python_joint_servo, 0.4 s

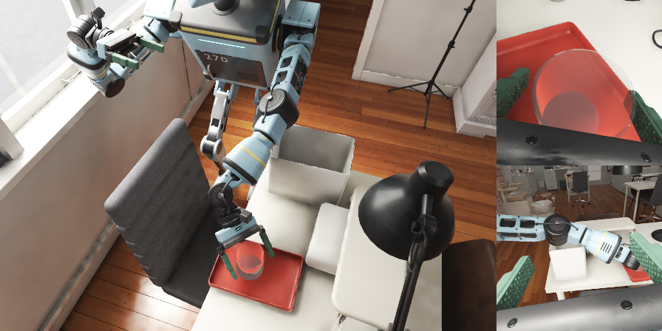R joints 83 29 -10 117 -74 74 -24, 461 -105 1159, 10 99 -11, 99 -8 15, 110. L joints 115 7 -122 33 52 -64 -79, 791 307 792, 54 63 -56, 76 -65 -1, 110. Torso joints 342. Camera 1159 403 1669, -61 -19 -77, -30 95 1
right.servo_j([1.453, 0.510, -0.176, 2.039, -1.300, 1.284, -0.424])
right.gripper.move(0.110)
left.servo_j([2.002, 0.116, -2.130, 0.583, 0.911, -1.111, -1.378])
left.gripper.move(0.110)
torso.move(0.342)

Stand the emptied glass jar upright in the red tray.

left.servo_j([2.070, 0.163, -2.125, 0.743, 0.900, -1.190, -1.328])
